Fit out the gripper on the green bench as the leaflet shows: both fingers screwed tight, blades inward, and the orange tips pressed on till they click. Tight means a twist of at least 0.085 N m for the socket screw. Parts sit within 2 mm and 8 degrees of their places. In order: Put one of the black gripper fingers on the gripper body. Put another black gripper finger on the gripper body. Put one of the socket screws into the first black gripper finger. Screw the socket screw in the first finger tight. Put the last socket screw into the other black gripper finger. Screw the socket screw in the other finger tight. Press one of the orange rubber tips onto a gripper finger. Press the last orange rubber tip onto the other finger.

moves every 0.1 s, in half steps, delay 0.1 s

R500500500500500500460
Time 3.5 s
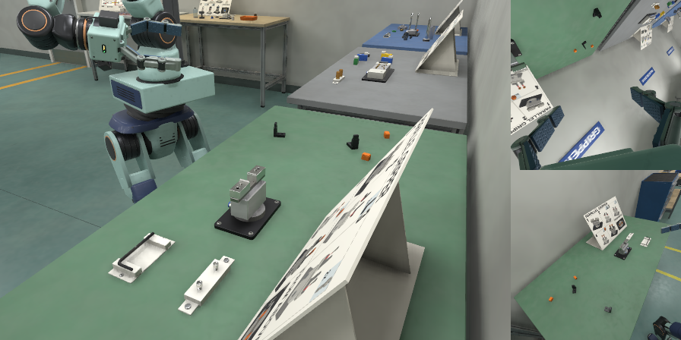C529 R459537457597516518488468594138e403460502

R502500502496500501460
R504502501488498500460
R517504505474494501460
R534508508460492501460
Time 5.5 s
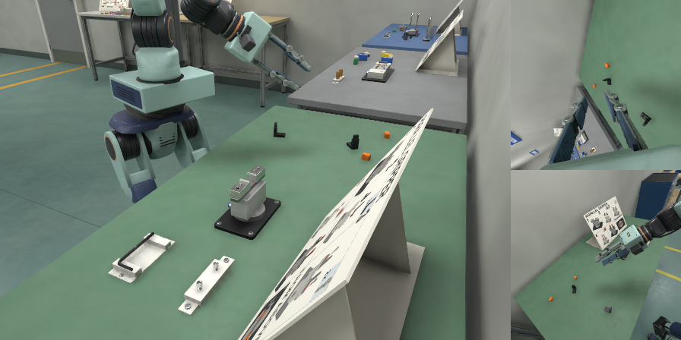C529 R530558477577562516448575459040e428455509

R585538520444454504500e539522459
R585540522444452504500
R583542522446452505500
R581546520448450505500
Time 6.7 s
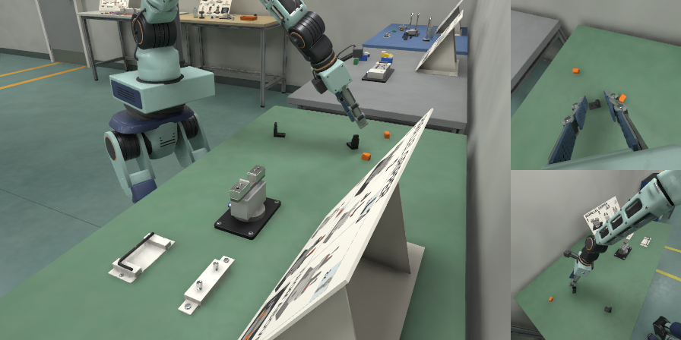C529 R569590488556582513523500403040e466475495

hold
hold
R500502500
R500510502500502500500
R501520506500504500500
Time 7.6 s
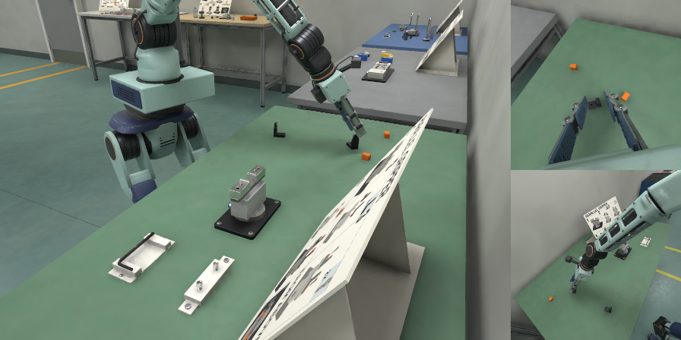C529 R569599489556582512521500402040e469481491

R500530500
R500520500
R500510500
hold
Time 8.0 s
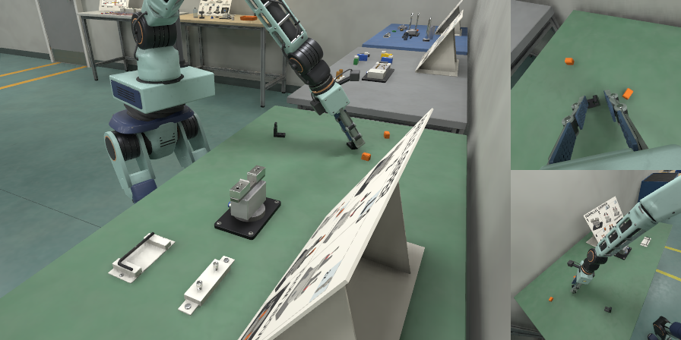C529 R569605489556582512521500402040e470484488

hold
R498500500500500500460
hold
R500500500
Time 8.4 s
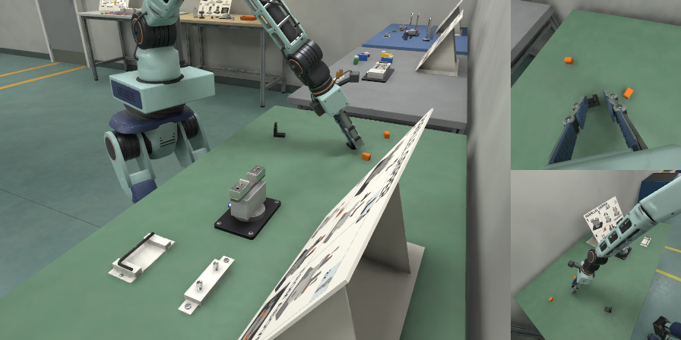C529 R569605489556582512521500402028e470484488

hold
hold
hold
hold
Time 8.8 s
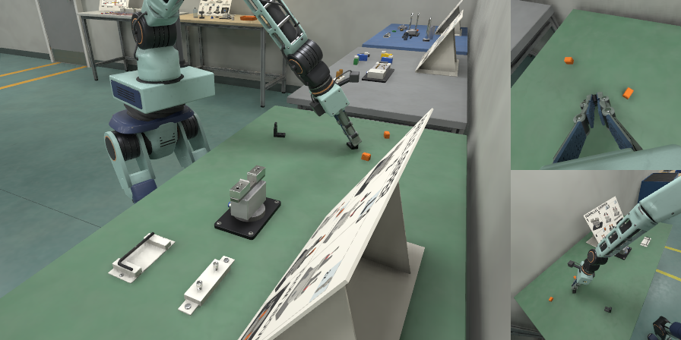C529 R569605489556582512521500402008e470484488

hold
R500488500
R500472498
R493448493500504502500
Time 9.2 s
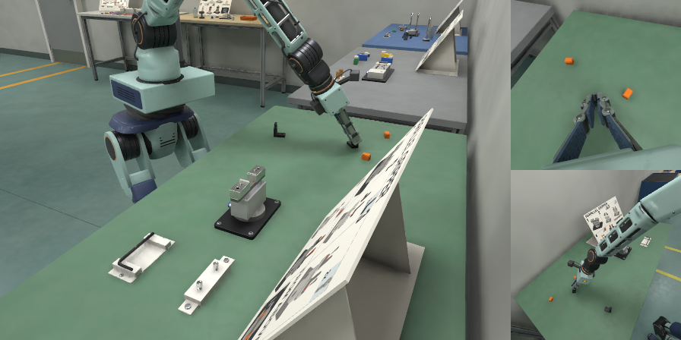C529 R569602488556582512521500402008e469482489

R483428483500508502500
R465416463500512502500
R448418444501516504500
R435428430501518504500
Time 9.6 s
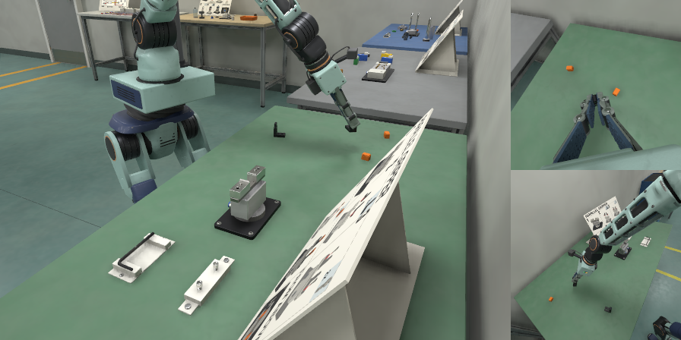C529 R562585481556583507512500401008e460470498

R430440425501518504500e448458527
R427448421500518502500e451466523
R425454418500520502500e452472518
R420462414500520502500e456478514
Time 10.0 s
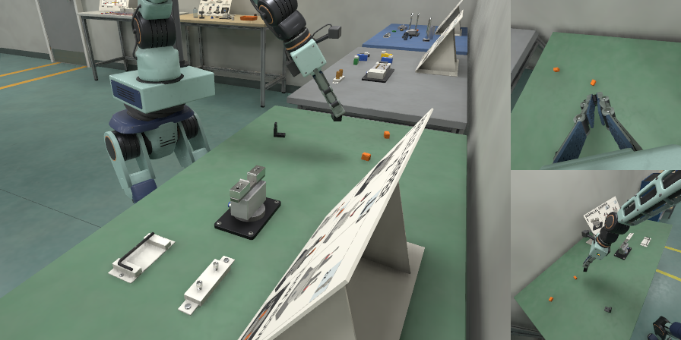C529 R546573464555584499498500400008e448462503

R420468414500520502500
R420472414500520500500
R418478413498520500500
R418482413498520500500
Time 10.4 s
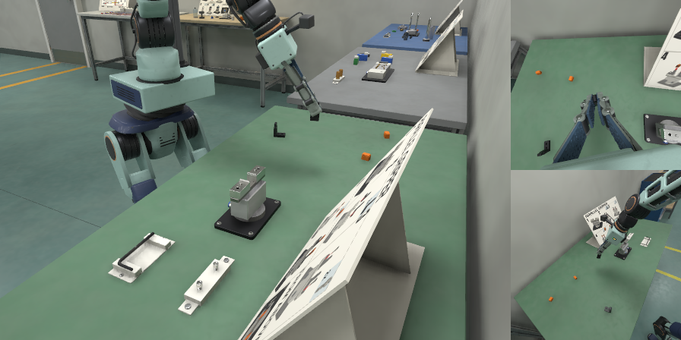C529 R528567445554584491483500402008e440459504

R418484413500520500500
R420490413500522500500
R418498413500522498500
R422506416498522498500
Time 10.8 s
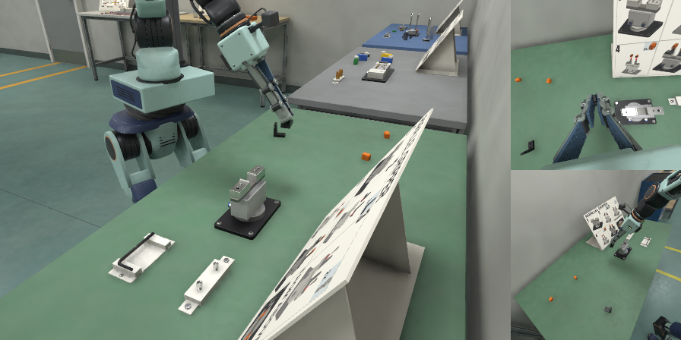C529 R510564426552583482467500406008e434459501

R425514422497520496500
R445524443497516496500
R465534461498512498500
R485534482498508500500
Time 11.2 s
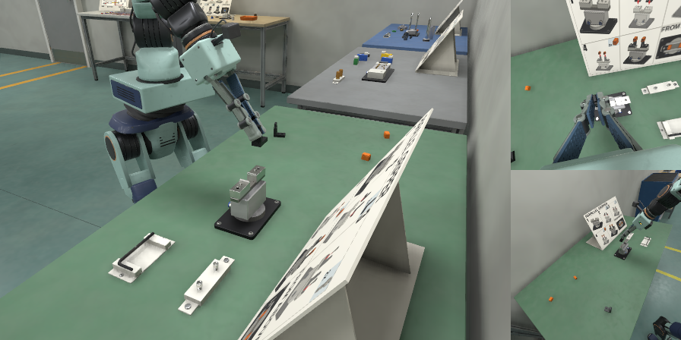C529 R497569412552582475456500410008e430462495

R495528497
R500514500
R500506502
hold
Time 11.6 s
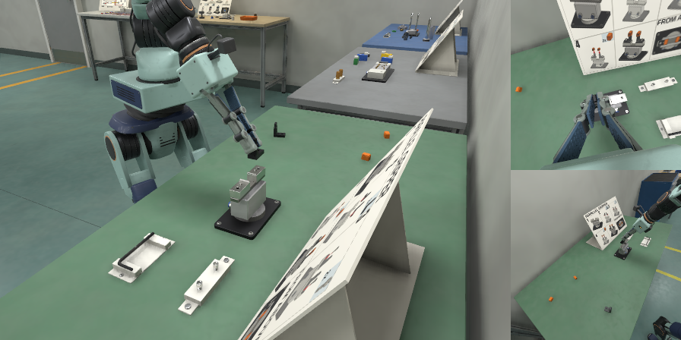C529 R497573412551582474454500411008e430463493

hold
R500508500502500500500
R502518502
R502526502
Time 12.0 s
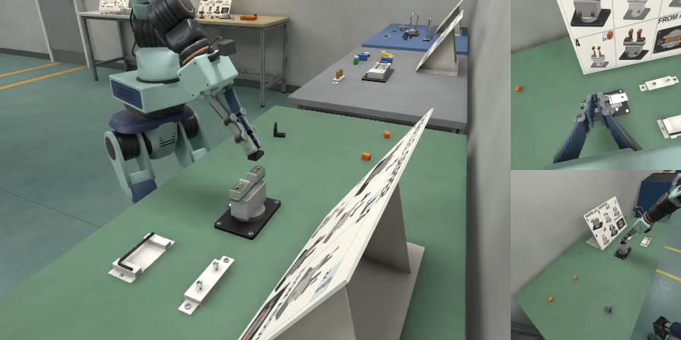C529 R497575412551582474455501411008e430464492

R500528502
R501526504
R500522502
R500516500
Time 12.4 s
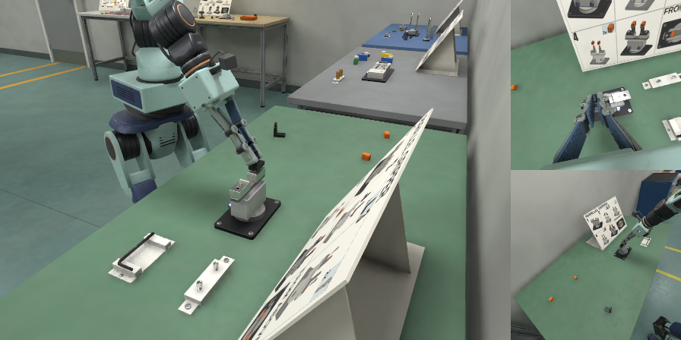C529 R497581412551582474454500411008e429466489

R500512500
hold
hold
R500500500
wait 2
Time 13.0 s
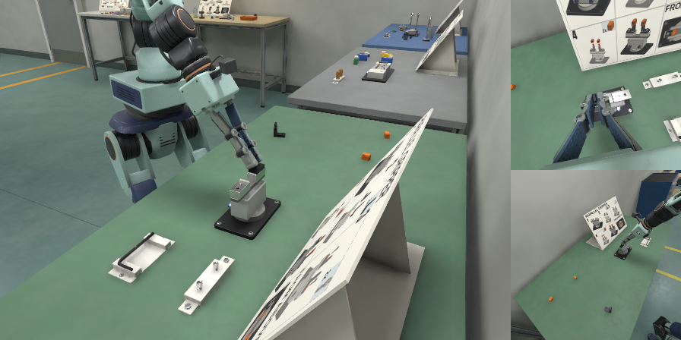C529 R497582412551582474454500411008e429467488

hold
R500500500500500500516
hold
hold
hold
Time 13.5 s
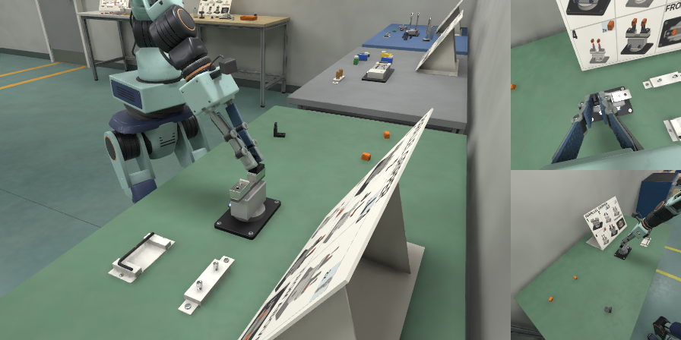C529 R497582412551582474454500411024e429467488

R500496500
R496488503
R491476506
R485458507
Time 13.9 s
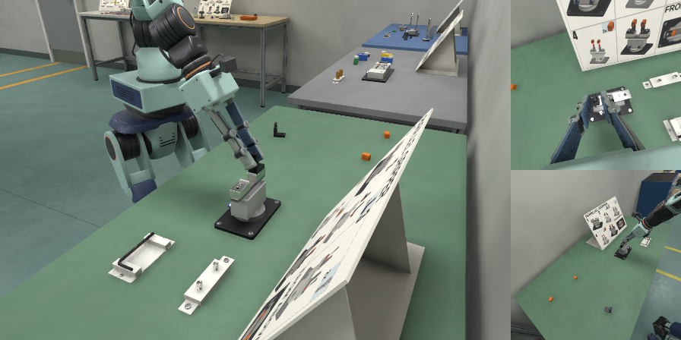C529 R496580413551582474454500411024e428465490

R489450516500496500516
R502456534500490502500
R519466553499482504500
R538480579497476507500
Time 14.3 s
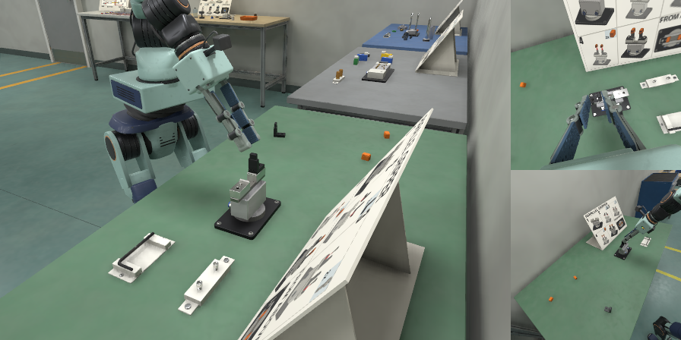C529 R495570418552582476459500409039e428460499

R551494597497472507500
R561504603497472505500
R563510603497472505500
R567514604496470503500
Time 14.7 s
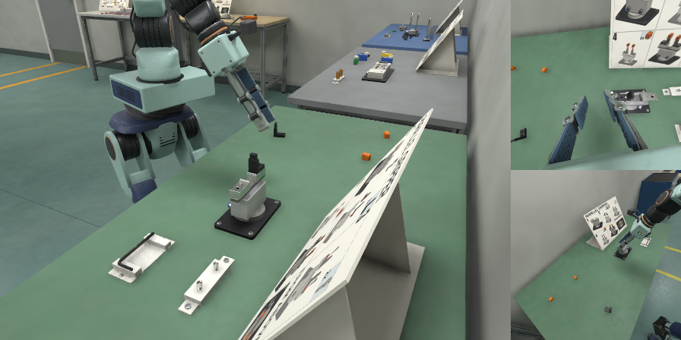C529 R507569439552584484478495402040e431456507

R567518602498470502500
R564520600500472502500
R566520600498472502500
R566524600498470502500
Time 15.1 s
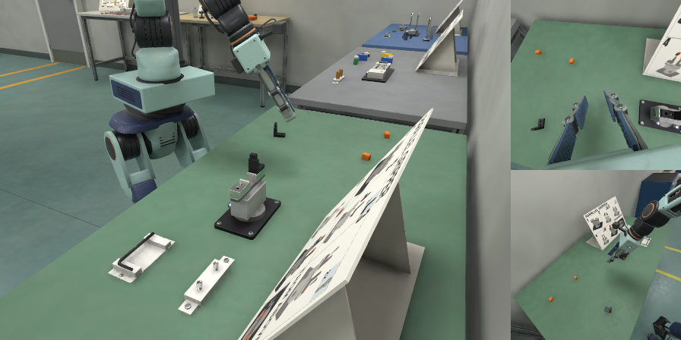C529 R522573461553585494500493400040e436456509

R566524598500470502500
R564526597500472500500
R563524593500472500500
R555522582500474500500
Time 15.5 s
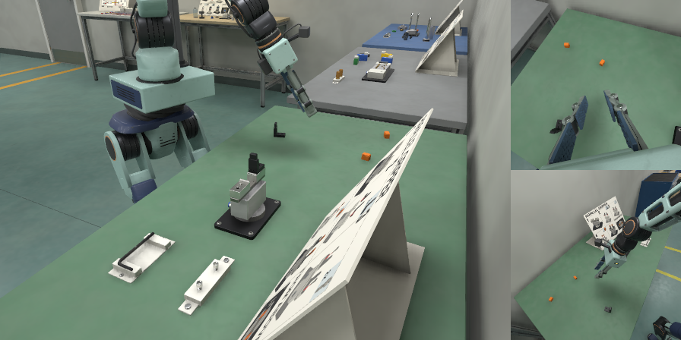C529 R536579483552586505522492403040e444458507

R544518565500478498500
R528512544500484498500
R516506524500490498500
hold
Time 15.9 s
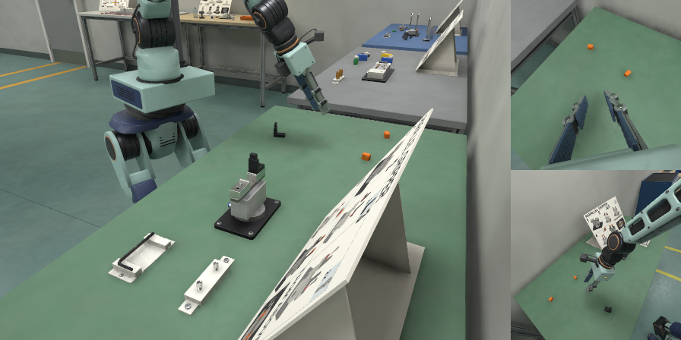C529 R544582496550585512536492407040e449461505

hold
hold
R500500500
hold
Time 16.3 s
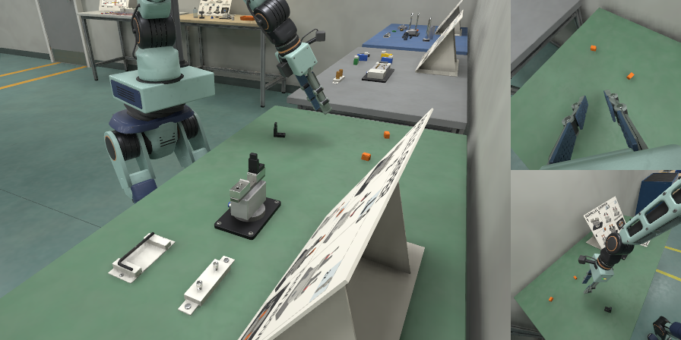C529 R545582496551585512537491408040e449461504

B500498500
B500495501
B500492502
B501489502
B501486503
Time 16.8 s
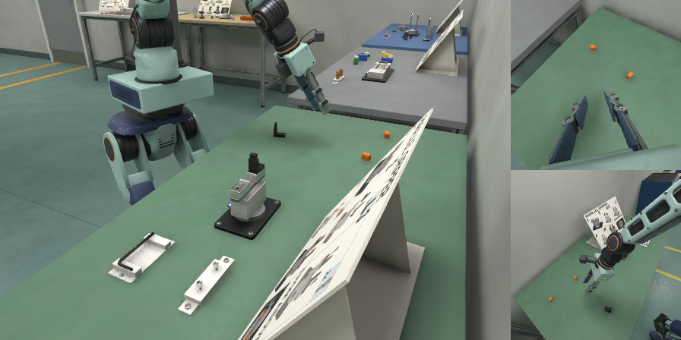C529 R543582495551585513537491408040e447461502

B501483503
B501481504
B501479504
B501476505
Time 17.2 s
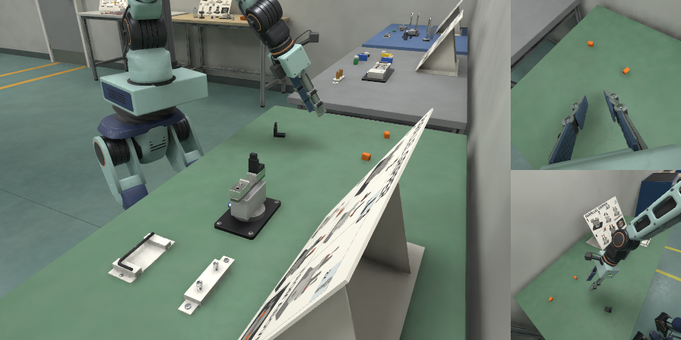C529 R539582491551585513538491408040e442461496

B501474505
B502471506
B502469506
R500500500500498500500 B502468507
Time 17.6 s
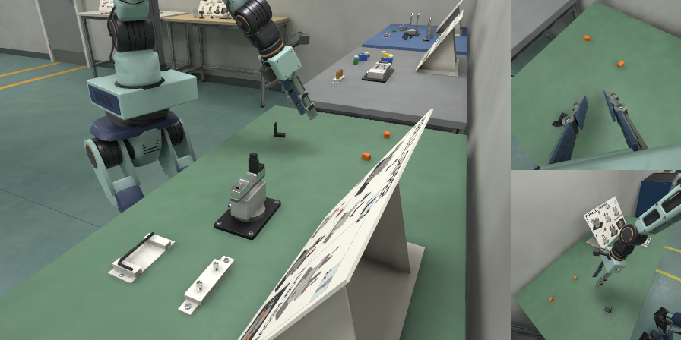C529 R532582484550585514540491409040e434461488

B502467507
R500500500 B502465507
B502464507
B502463508
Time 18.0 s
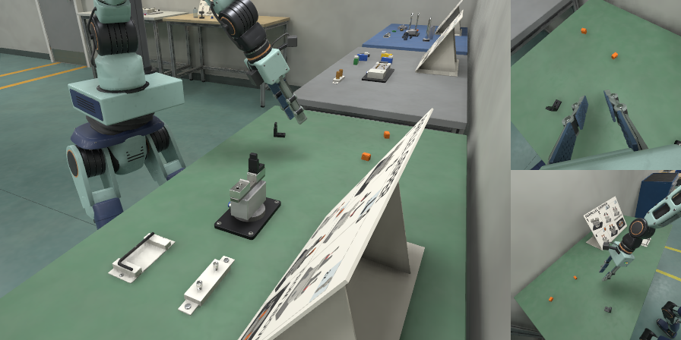C529 R523583475550585515543491410040e425461477

B502461508
B502461508
B502461508
B502460508
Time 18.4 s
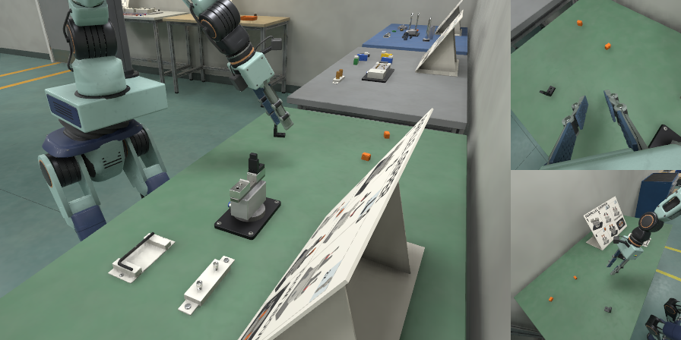C529 R513582466550585517545491411040e415461464

B502461508
B502461508
B503462508
B503462507
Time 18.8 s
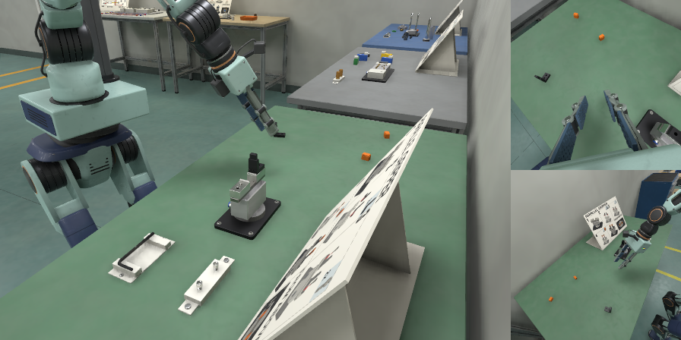C529 R503582455549585518547491412040e406461452

B502463507
B501464507
B502466507
B502467507
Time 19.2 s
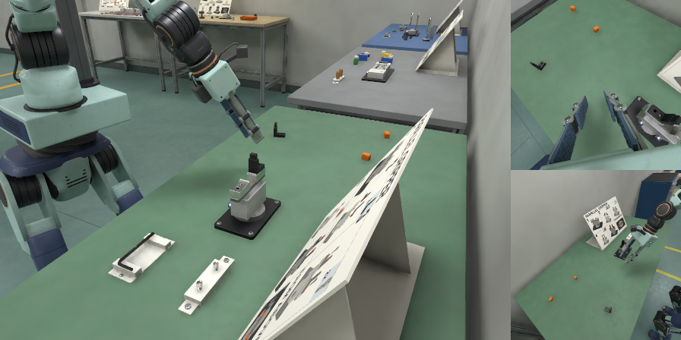C529 R494582445549585519549491413040e397461440

B502469507
B501471506
B501472505
B501475505
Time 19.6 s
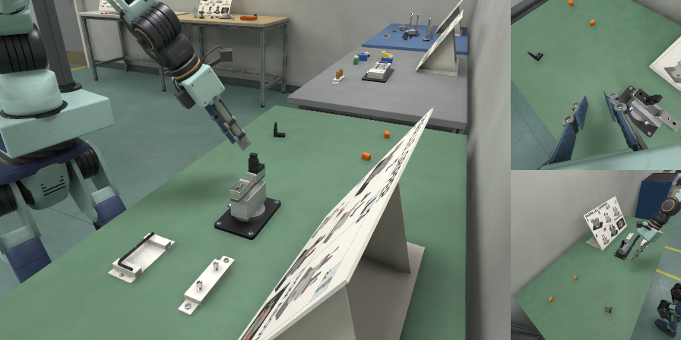C529 R487582437548585520550491414040e390461430

B502477505
B502480504
B501482503
B500485503
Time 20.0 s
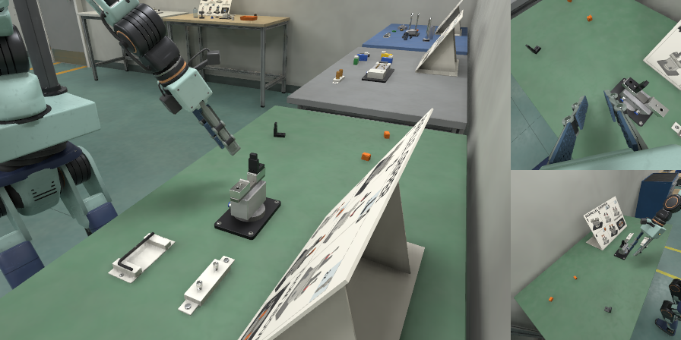C529 R482583431548585521552491415040e386461423

B500488503
B501490502
B501493501
hold
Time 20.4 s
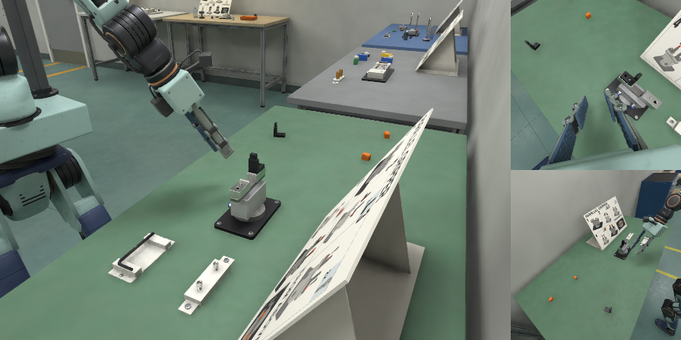C529 R479582427548585521552491415040e383461419

hold
hold
R504500511500496500500
R511498527500490502500
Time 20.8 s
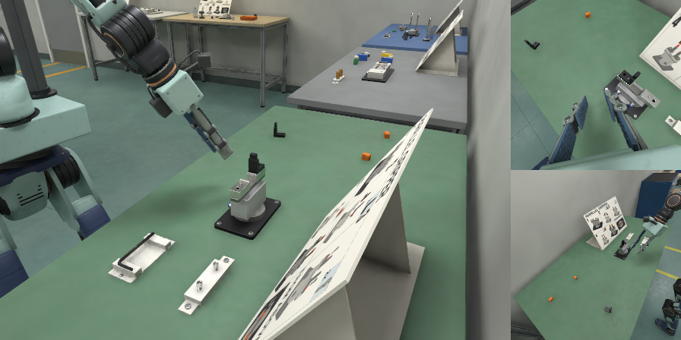C529 R479582427548585521553491415040e384461419

R523494551500482502500
R533494573500476500500
R541492596501474496500
R546492610503472493500
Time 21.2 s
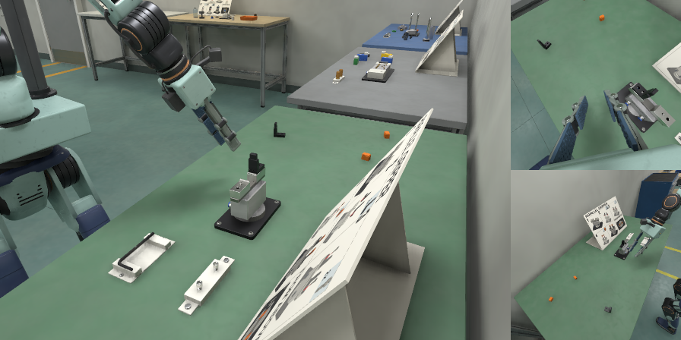C529 R485581440544585528564492424040e390463422

R549494615505470493500
R549496615505470495500
R549496615506470497500
R546498614506470499500
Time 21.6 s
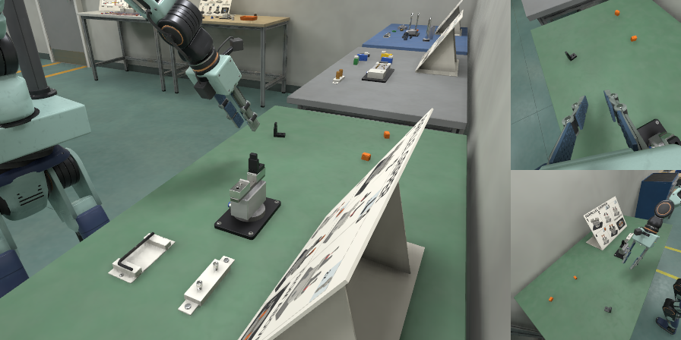C529 R496580466539583540579491440040e402469425

R548502613507468503500
R548506613507468507500
R548512611507468507500e579566545
R545518608507468505500
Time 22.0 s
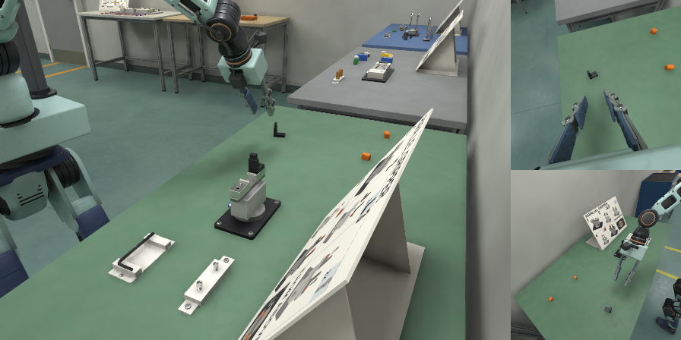C529 R506581491524582552592497461040e419482433

R539530595506472501500
R531538576508478499500
R520534545506486499500
R509526519504492497500
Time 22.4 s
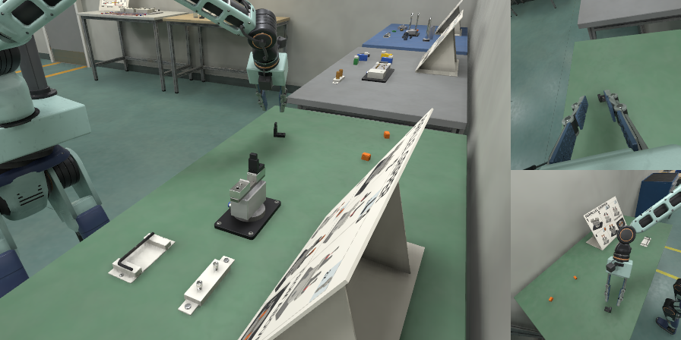C529 R514588510511580559598501480040e431498441

R503514506
hold
hold
hold
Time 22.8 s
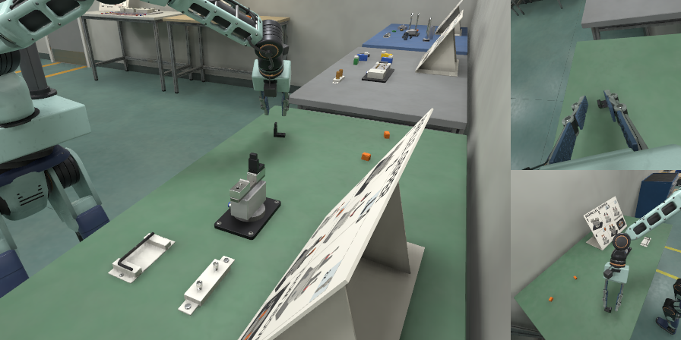C529 R514590511511579560598500483040e432499440

hold
R500510502502502502500
R503522506502504502500
R503538506
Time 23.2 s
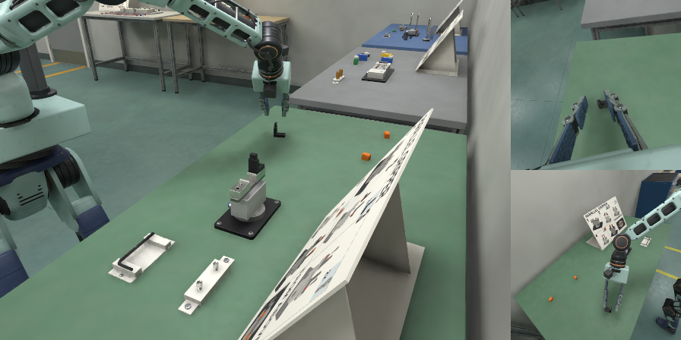C529 R515593512511578561598501481040e432501440

R501546504500502500500
R500546500
R500540500
R500530500
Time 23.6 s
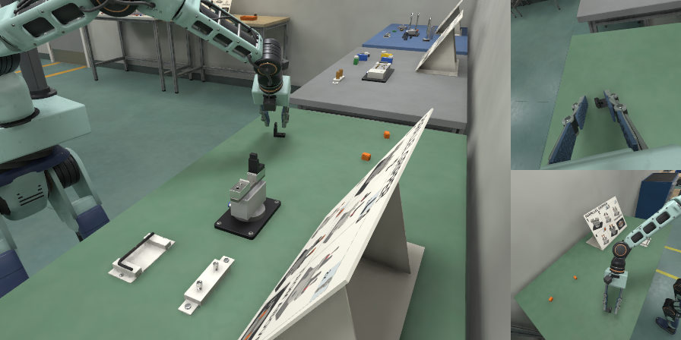C529 R515602512512578561598501480040e435506440

R500522500
R500512500
hold
R500500500
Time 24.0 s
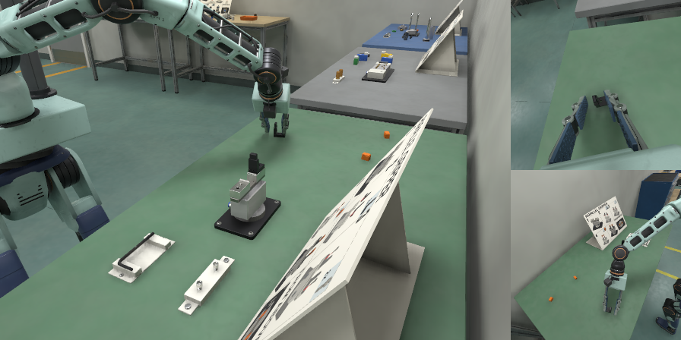C529 R515605512512578561598501480040e435508440

R500498500500500500460
hold
R500500500
hold
hold
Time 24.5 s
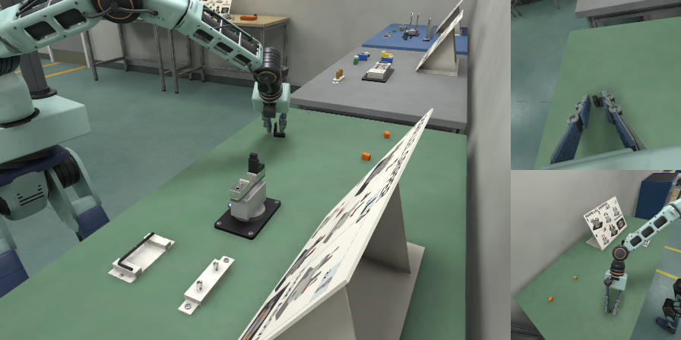C529 R515605512512578561598501480013e435508440

hold
hold
hold
R500488500
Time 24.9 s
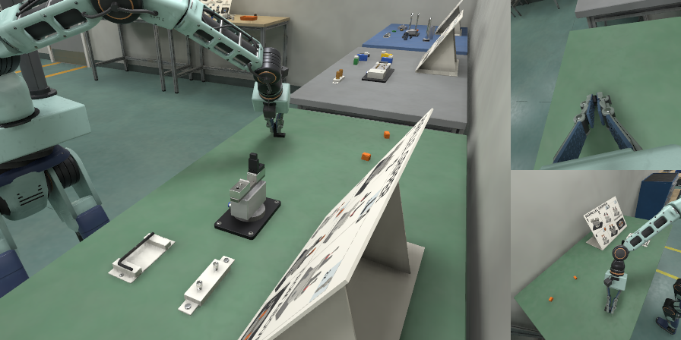C529 R515605512512578561598501480008e435508440

R499472496498502500500
R497450484494510503500
R492436467493520507500
R487428437490532510500
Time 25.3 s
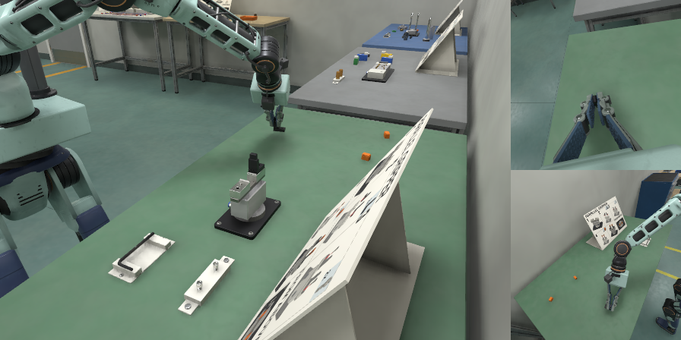C529 R514596509515581557596502472008e431499440

R481428412486540511500
R476434397487546506500
R475442391487548504500
R474448387488550502500
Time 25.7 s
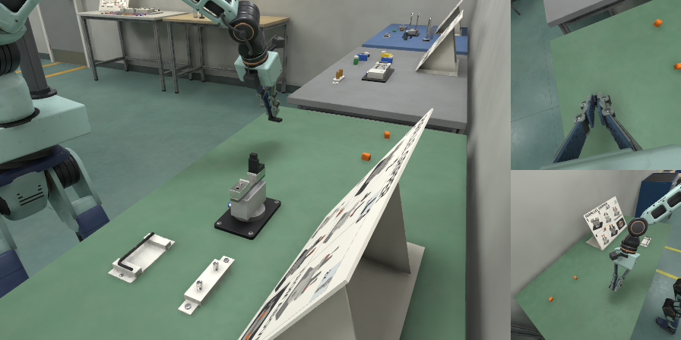C529 R509581487528586542581502441008e416477439

R475452382490552500500
R475456379491554497500
R475460379491556497500
R475464379493556497500
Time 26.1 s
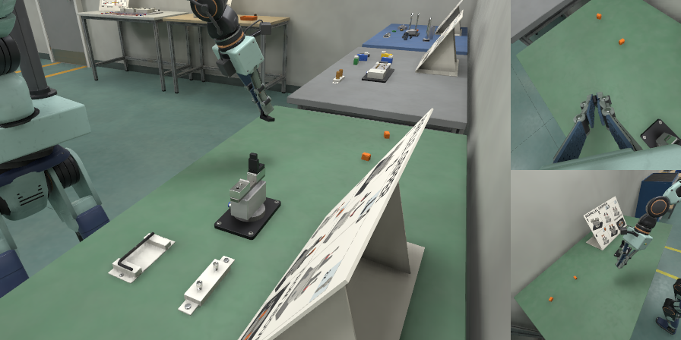C529 R504571461543587522551497414008e399463441

R475468381493554497500
R474472377496556499500
R476476374498558498500
R476484374499558494500
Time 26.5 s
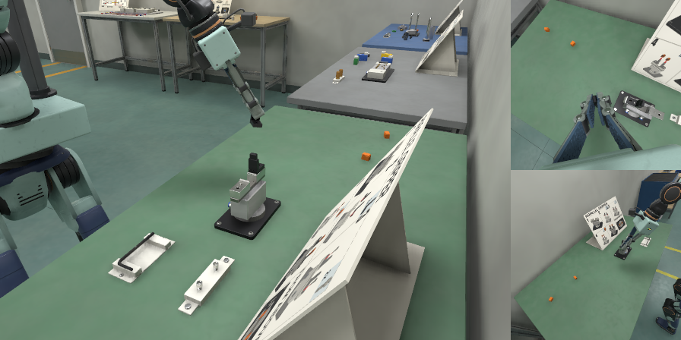C529 R498565434550587500511494401008e390457445

R476492374501560492500
R479506382502558487500
R481524392501556484500
R486544421501544484500
